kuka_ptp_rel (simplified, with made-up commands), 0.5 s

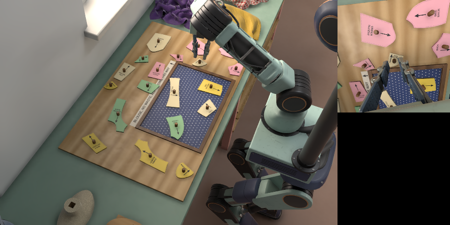R joints -16 50 -66 108 53 60 7, 429 -246 67, 0 0 -100, -99 -17 0, 28. Torso joints 268. Base. Camera 62 887 1220, 25 -55 -80, -91 -42 0

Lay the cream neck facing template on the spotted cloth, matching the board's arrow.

PTP_REL {A1 1.22, A2 1.72, A3 3.14, A4 1.24, A5 2.58, A6 -3.18, A7 -1.44}
